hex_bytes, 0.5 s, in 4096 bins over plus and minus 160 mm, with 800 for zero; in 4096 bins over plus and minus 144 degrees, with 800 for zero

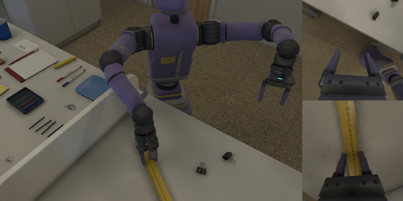R -9 786 488, 11 95 -29, -93 0 -36, 33. L 417 659 647, -13 91 -40, -95 -1 30, 62. Camera 819, 0 72 70, 100 0 0

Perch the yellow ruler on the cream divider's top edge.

89893E3D87D37FE889FFF800800800800800800183
